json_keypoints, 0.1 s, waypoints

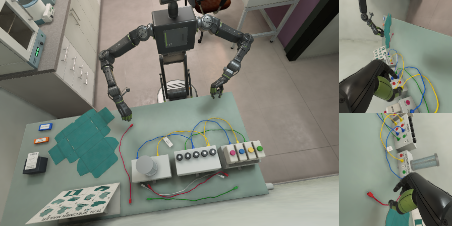R 530 -437 134, 28 -31 -91, 74 68 0, 13, tips 15 27 124, 15 67 125, 7 43 74, -10 40 66, -21 39 60. L 504 218 200, 68 -3 -73, 6 100 1, 13, tips 15 -27 124, 15 -67 125, 6 -43 74, -10 -40 66, -21 -39 59. Base. Camera 1027 -116 1175, -42 -1 -91, 14 99 -7
{"right": {"points": [496.3, -399.6, 243.0, 517.9, -448.5, 134.3, 542.3, -426.1, 134.1], "thumb": [15.0, 26.8, 124.2], "index": [15.0, 67.1, 125.5], "middle": [6.7, 42.9, 73.7], "ring": [-9.9, 39.9, 65.8], "little": [-21.4, 39.3, 59.7]}, "left": {"points": [422.7, 222.0, 287.8, 505.3, 234.9, 200.1, 503.3, 201.5, 199.7], "thumb": [15.1, -26.8, 123.9], "index": [15.0, -67.3, 125.3], "middle": [6.3, -43.2, 73.9], "ring": [-10.1, -40.0, 66.1], "little": [-21.5, -38.7, 59.2]}, "base": [0.0, 0.0, 0.000]}

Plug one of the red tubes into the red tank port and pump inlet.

{"right": {"points": [502.4, -404.3, 238.2, 523.0, -452.6, 129.0, 547.7, -429.9, 128.8], "thumb": [14.8, 26.7, 124.2], "index": [15.4, 67.4, 125.5], "middle": [6.6, 42.9, 73.6], "ring": [-9.9, 39.8, 65.7], "little": [-21.0, 39.3, 59.4]}, "left": {"points": [428.2, 216.2, 285.7, 510.6, 230.2, 198.0, 508.8, 196.9, 197.4], "thumb": [15.2, -26.7, 124.0], "index": [14.8, -67.3, 125.0], "middle": [6.2, -43.3, 73.0], "ring": [-10.2, -40.6, 65.5], "little": [-20.7, -38.6, 58.0]}, "base": [1.7, -1.4, 0.000]}
